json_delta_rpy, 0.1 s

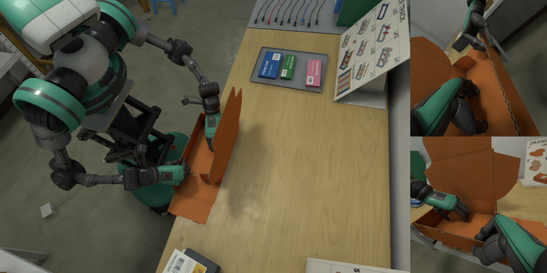R 422 -161 50, -1 70 -72, 100 1 0, 0, tips 14 30 123, 21 42 123, 4 43 123, -13 47 122, -27 49 109. L 504 -27 17, 15 2 -99, -22 98 -2, 63, tips 10 -9 124, 19 -88 125, 4 -86 125, -12 -87 122, -28 -89 109. Base. Camera 744 -468 889, -29 44 -85, 94 31 -15

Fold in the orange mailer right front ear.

{"right": {"position": {"x": 2.2, "y": -5.5, "z": 0.6}, "rotation": {"roll": -1.1, "pitch": -0.1, "yaw": 0.3}, "thumb": {"thumb_x": -1.7, "thumb_y": -12.3, "thumb_z": 4.6}, "index": {"index_x": 1.1, "index_y": 6.2, "index_z": 2.9}, "middle": {"middle_x": -0.3, "middle_y": 2.6, "middle_z": 1.2}}}
